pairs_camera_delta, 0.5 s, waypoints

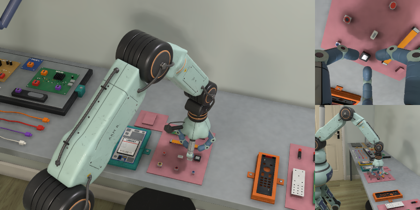R 114 150 1555, -5 77 63, 26 -60 75, 33, tips 0 -25 133, 21 12 132, -21 12 132. Base. Camera 1989, 4 -77 -63

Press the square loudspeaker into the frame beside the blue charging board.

position x=+20 y=+6 z=+7 rotation rx=+0.1 ry=+0.2 rz=-0.3 thumb thumb_x=+0 thumb_y=+0 thumb_z=+0 index index_x=+0 index_y=+0 index_z=+0 middle middle_x=+0 middle_y=+0 middle_z=+0 | base forward=-1 left=+0 turn_left=+0.0
